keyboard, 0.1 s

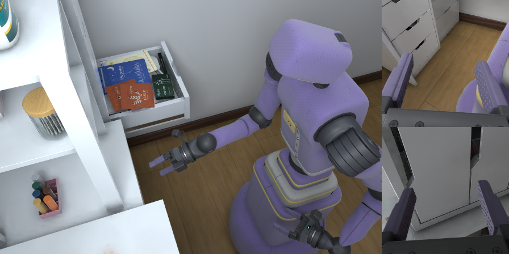R -114 944 550, -88 38 -29, 36 92 15, 68. L 286 1031 412, -77 22 60, 63 24 74, 68. Camera 1610, -1 80 61, 100 1 0

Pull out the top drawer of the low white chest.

R> a1
